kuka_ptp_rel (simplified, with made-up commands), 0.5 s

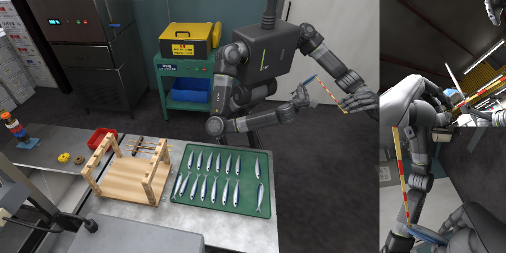R joints 30 27 -41 115 115 -71 81, 242 44 285, -74 58 34, 22 69 -69, 8, tips 17 30 124, 16 61 126, 7 45 63, -10 43 56, -22 42 51. L joints 54 23 -48 66 -15 80 97, 453 17 332, -38 -91 -17, 1 19 -98, 0, tips 17 -38 125, 27 -50 124, 4 -53 124, -12 -52 121, -27 -51 110. Torso joints 380. Base. Camera 834 -751 876, -69 26 -68, 41 91 -7

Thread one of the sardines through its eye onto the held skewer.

R: PTP_REL {A1 3.33, A2 -0.57, A3 2.25, A4 -8.80, A5 3.57, A6 -4.93, A7 -4.94}
R: GRIP(0.0)
